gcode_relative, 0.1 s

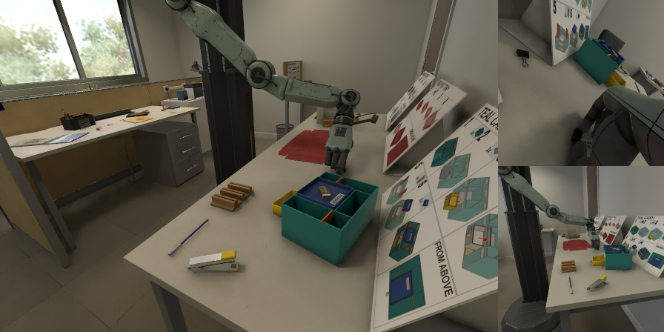R 42 612 777, 4 0 -100, 100 5 4, 7, tips 22 36 128, 24 74 130, 8 52 89, -13 48 80. Base. Camera 820 756 1154, -75 -52 -41, -55 84 -7

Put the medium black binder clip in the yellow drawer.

G91 G1 X0.0 Y0.0 Z0.0 A0.0 B0.0 C0.0 S3.7
M100 (thumb) 0.0 -1.3 0.0
M100 (index) 0.1 1.0 0.0
